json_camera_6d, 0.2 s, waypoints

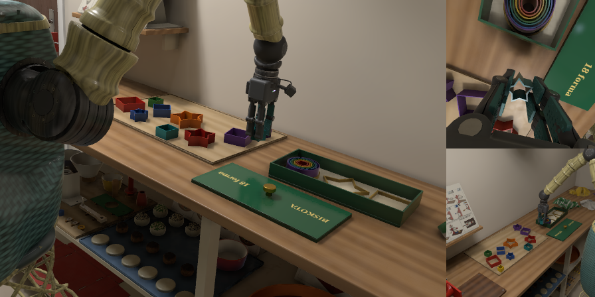R 100 -54 1306, -10 92 38, -56 26 -78, 31. Base. Camera 533, 9 -92 -37
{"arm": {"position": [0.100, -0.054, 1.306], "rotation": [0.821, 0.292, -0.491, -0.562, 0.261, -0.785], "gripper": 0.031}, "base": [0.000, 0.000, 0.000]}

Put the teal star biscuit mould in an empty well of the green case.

{"arm": {"position": [0.148, -0.038, 1.280], "rotation": [0.817, 0.287, -0.500, -0.568, 0.256, -0.782], "gripper": 0.025}, "base": [0.000, 0.000, 0.000]}
